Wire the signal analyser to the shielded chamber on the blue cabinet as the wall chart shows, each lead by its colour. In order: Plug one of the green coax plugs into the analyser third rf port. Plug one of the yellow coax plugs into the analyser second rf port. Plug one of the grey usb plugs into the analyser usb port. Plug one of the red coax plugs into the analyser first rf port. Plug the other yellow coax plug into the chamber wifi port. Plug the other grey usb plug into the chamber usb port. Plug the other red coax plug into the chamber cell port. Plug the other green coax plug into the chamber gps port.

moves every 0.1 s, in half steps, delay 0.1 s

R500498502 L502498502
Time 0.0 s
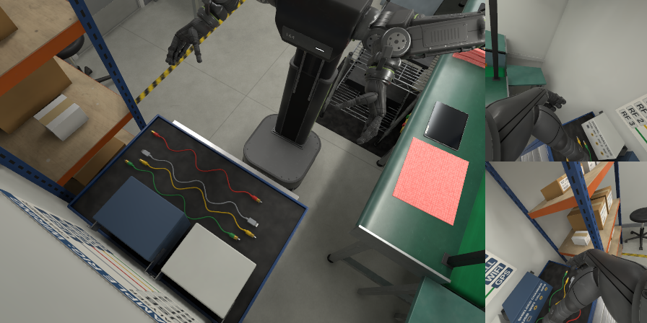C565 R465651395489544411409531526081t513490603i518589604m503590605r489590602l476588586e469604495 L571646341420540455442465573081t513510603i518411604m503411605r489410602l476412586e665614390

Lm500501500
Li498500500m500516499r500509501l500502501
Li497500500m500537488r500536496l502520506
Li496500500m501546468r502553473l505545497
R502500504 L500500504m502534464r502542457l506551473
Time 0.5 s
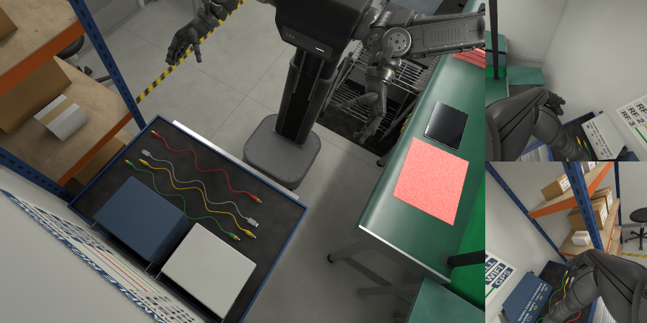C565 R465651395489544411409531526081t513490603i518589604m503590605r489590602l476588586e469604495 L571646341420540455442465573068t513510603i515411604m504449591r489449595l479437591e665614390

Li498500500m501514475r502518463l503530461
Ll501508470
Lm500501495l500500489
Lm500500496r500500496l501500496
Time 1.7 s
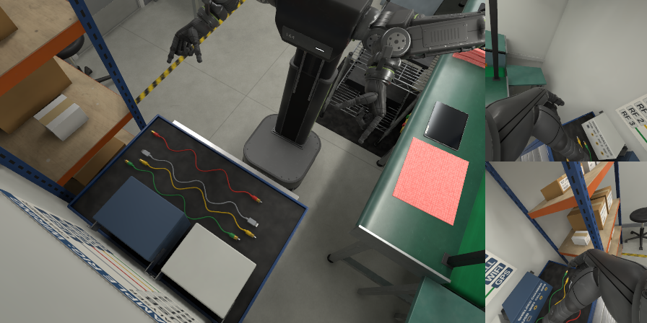C565 R465651396489544411409531526060t513489603i513588604m505537567r491533559l482533554e469604495 L571646341420540455442465573061t513511603i513411604m505463563r492467556l482467550e665614390

Ri499499500m500500496r500501496 Li500501500
Rt500506501i499494501 Lt500494501i500506501
Rt500511501i500489501 Lt500489501i500511501
Rt500513501i500490500 Lt500488501i500514501
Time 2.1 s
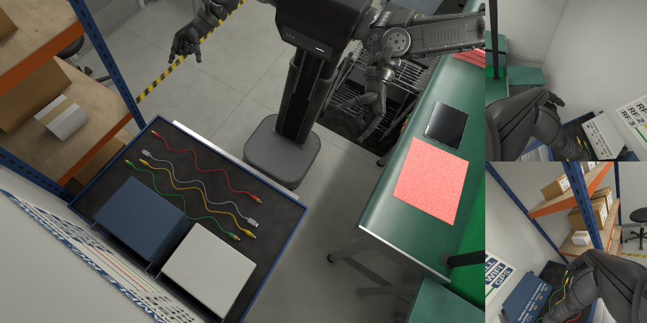C565 R465651396489544411409531526050t513496604i513580607m505537563r491534556l482532551e469604495 L571646341420540455442465573051t513505604i513418605m505463563r492467556l482467550e665614390

Rt500512500 Lt500488500i500513500
Rt500512500i500493499 Lt500488500i500512500
Rt500512500i500490500 Lt500488500i500512500
Rt500511500i500489500 Lt500488500i500512500
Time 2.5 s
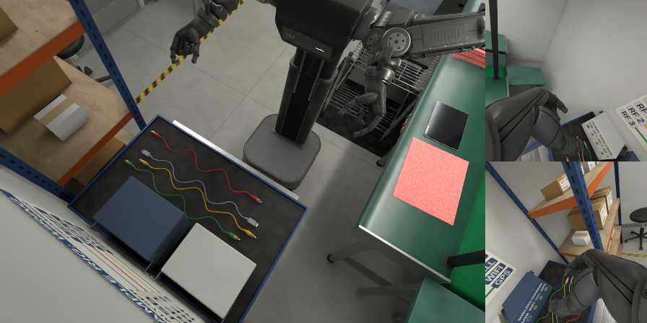C565 R465651396489544411409531526029t513511605i513568606m505537563r492534556l482532551e469604495 L571646341420540455442465573028t513489605i513435605m505463563r492467556l482467550e665614390

Rt500510500i500489500 Lt500490500i500505500
Rt500507500i500494500 Lt500495500i500502500
Rt500502500i500495500 Lt500490498i501514497m500500499r500499499l500500499
Ri500497499 Lt500499500i500503500m501500500r500499500
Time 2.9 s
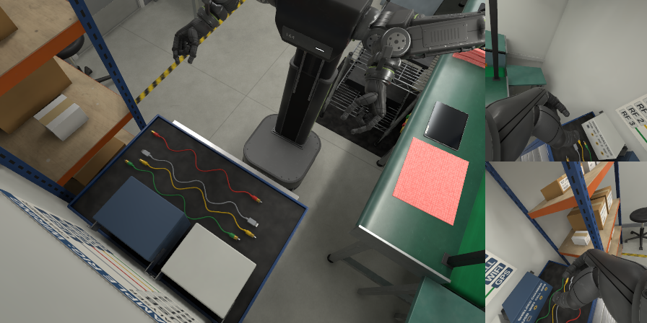C565 R465651396489544411409531526015t513520605i513559606m505537563r492534556l482532551e469604495 L571646341420540455442465573013t513479604i513444605m505463562r492467555l482467550e665614390

Rt500507498i501490498m500500498r500500499l501501498 Lt501492498i501507498m500500499
Rt500502500i499500500m501500500r500499500l500500499 Lt500502501i499495501m500500501
hold
Ri499504501m500500501l500500501 Ll500500501
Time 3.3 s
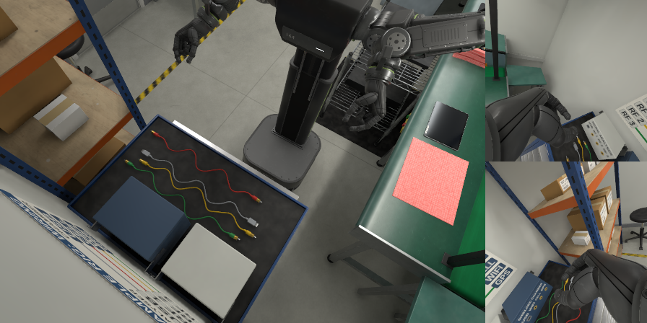C565 R465651396489544411409531526011t513522604i513556605m506537562r492533555l482532550e469604495 L571646341420540455442465573011t513477604i513445605m505463563r492466556l482467550e665614390

hold
Rr500501500 Lm500500499
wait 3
R502498504 L502496504
hold
hold
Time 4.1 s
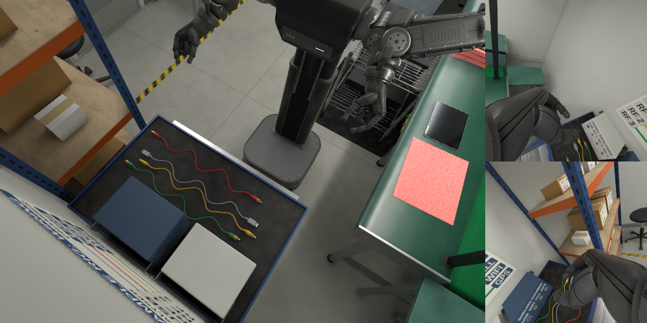C565 R465651396489544411409531526013t513522605i512557606m505537563r492534556l482533550e469604495 L571645341420540455442465573013t513479605i513443605m505463562r492466556l482467550e665614391

R500498504
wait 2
R502496502
R502488502e500490498 L500488504e498488500
R502472502e500472498 L502472504e498472500
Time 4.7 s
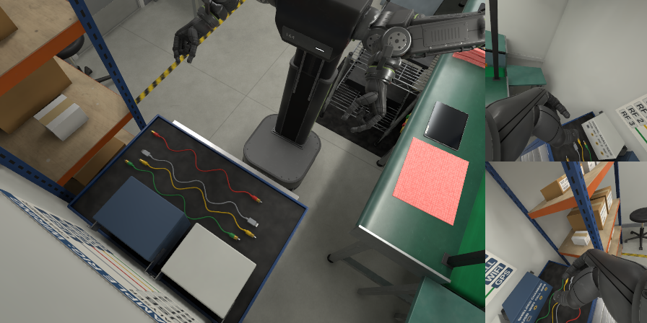C565 R465651396489544411409531526013t513522605i512557606m505537563r492534556l482533550e469603495 L571645341420540455442465573013t513479605i513443605m505463562r492466556l482467550e665613391

R500454504e500458500 L502454504e500456500
R500440504e502448502 L502440504e500448502
R500438504e502446502 L500438502e498446502
R502442502e502448500 L500442502e498446502
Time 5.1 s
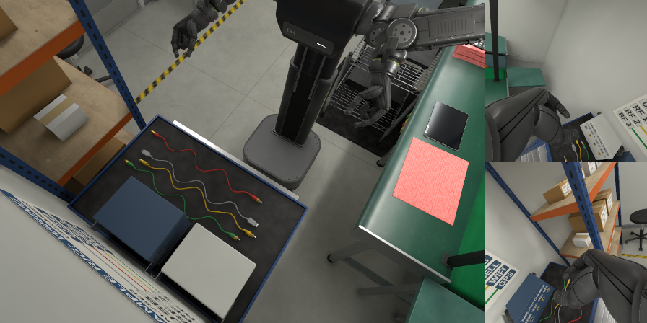C565 R465642396489544411409531526013t513522605i512557606m505537563r492534556l482533550e470595496 L571637341420540455442465573013t513479605i513443605m505463562r492466556l482467550e665605391

R502450502e500450498 L500448502e498450500
R500456502e498452496 L502454502e500452498
R500468502e496458494 L502466502e500458494
hold
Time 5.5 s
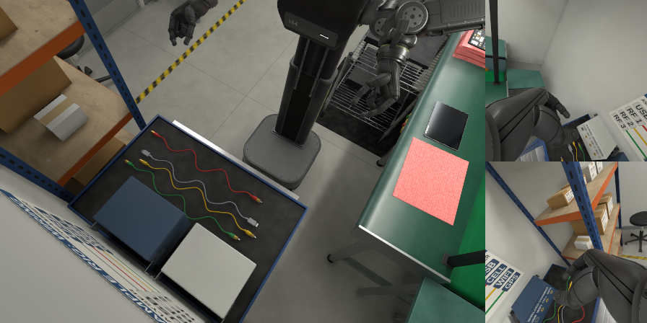C565 R465634396489544411409531526013t513522605i512557606m505537563r492534556l482533550e469587496 L571628341420540455442465573013t513479605i513443605m505463562r492466556l482467550e665596391

hold
hold
hold
hold
hold
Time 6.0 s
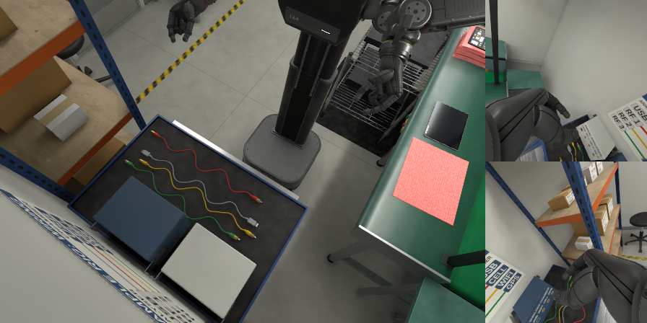C565 R465633396489544411409531526013t513522605i512557606m505537563r492534556l482533550e469585495 L571627341420540455442465573013t513479605i513443605m505463562r492466556l482467550e665595391

R500500504498500496500
R496508508498500490500
R490516510496498480500
R486526514494496468500e476534534
R484534518490496456500e472546546
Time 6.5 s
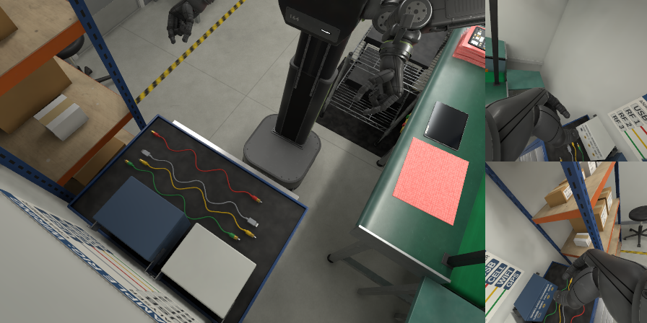C565 R464635397495543410412541525013t513522605i512557606m505537563r492534556l482533550e466589499 L571627341420540455442465573013t513479605i513443605m505463562r492466556l482467550e665595391

R488540520485494446500e469560554
R492542520477492438500e465580562
R496540516469490428500e465598568
R500534514459490420500e469614570
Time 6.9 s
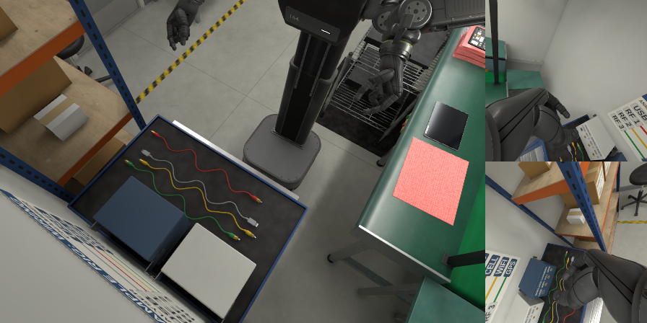C565 R463642399512529405433573514013t513522605i513557606m505537563r492534556l482533550e461602510 L571627341420540455442465573013t513479605i513443605m505463562r492466556l482467550e665595391

R502526510449490414500e473636570
R502514508437492411500e483650566
R496502508427498407500e495664562
R486490512417504405500
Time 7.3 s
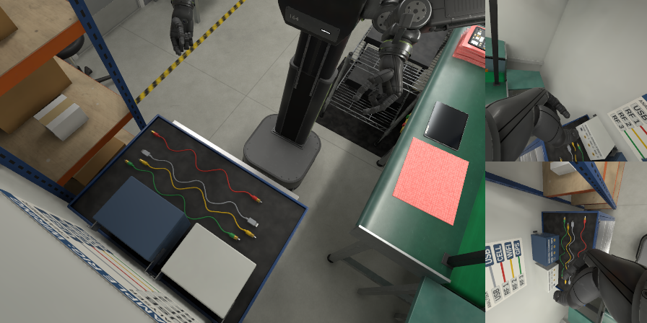C565 R463644401521484404480596480013t513522605i513557606m505537563r492534556l482533550e457627522 L571627341420540456442465573013t513479605i513443605m505463562r492466556l482467550e665595391

R472486516411512403500
R456492522407522401500
R440508529407532401500e558690499
R432532535411542399500e574686481
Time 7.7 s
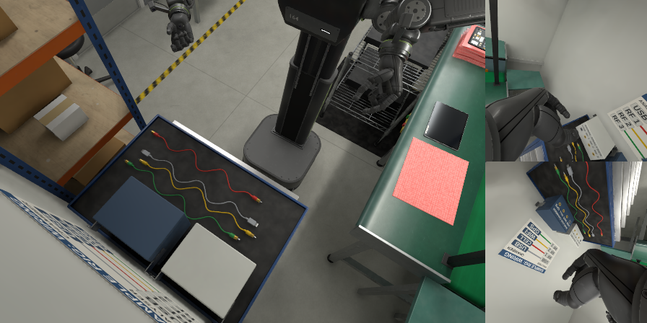C565 R454641405484432429526567430013t513522605i513557606m505537563r492534556l482533550e463661526 L571627341420540455442465573013t513479605i513443605m505463562r492466556l482467550e665595391

R434562537419550397500e590680463
R444594533431554395500
R464624524443556393500
R492644510457552392500
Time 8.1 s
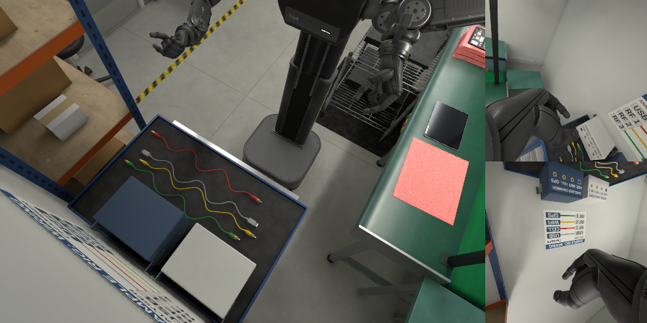C565 R441655412425439476523510403013t513522605i513557606m505537563r492534556l482533550e480691518 L571627341420540455441465573013t513479605i513443605m505463562r492466556l482467550e665595391

R524656496469548394500e623610411
R556656479481540396500e621588407
R584644467489532402500e617568405
R606628459497522408500e611550409
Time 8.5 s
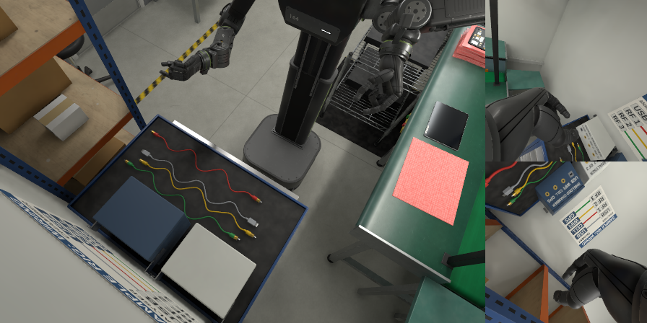C565 R448684410400495505495488401013t513522605i513557606m505537563r492534556l482533550e502709502 L571627341420540455441465573013t513479605i513443605m505463562r492466556l482467550e665595391

R618604455501514418500e603534415
R622582455505506428500e593522423
R618560459505502438500e581512431
R604540465506498448500e565506443
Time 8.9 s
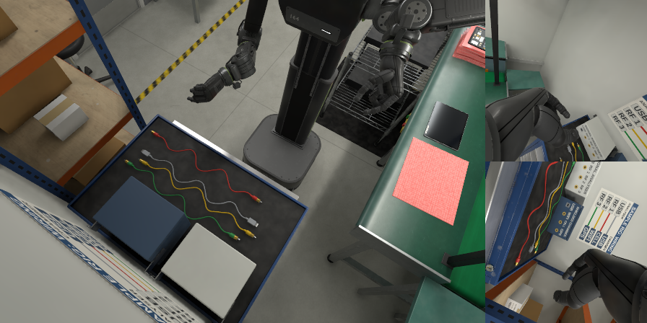C565 R469702402409539512485494401013t513522605i513557606m505537563r492534556l482533550e519713488 L571627341420540455441465573013t513479605i513443605m505463562r492466556l482467550e665595391

R586526473506496460500
R562516481504496472500
R538508492502498482500
hold
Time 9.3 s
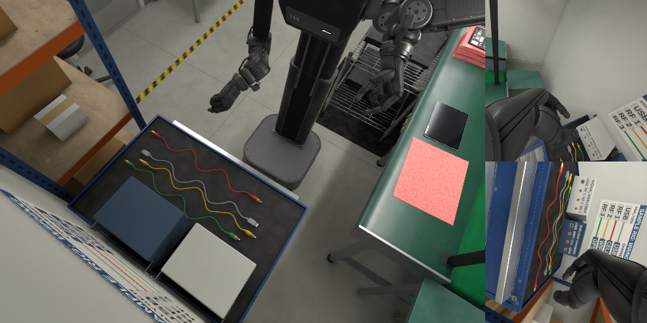C565 R482707397418556512486500401013t513522605i513557606m505537563r492534556l482533550e526714482 L571627341420540455442465573013t513479605i513443605m505463562r492466556l482467550e665595391

hold
hold
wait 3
R498500502
hold
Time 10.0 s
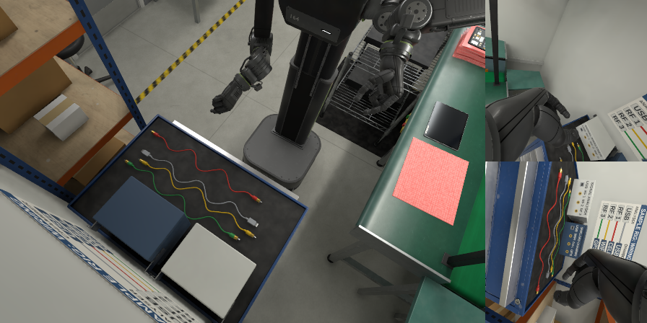C565 R482707397419557511486500401013t513522605i513557606m505537563r492534556l482533550e527713481 L571627341420540455442465573013t513479605i513443605m505463562r492466556l482467550e665595391

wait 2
B501499500
B506495500
B514488499
B524481498
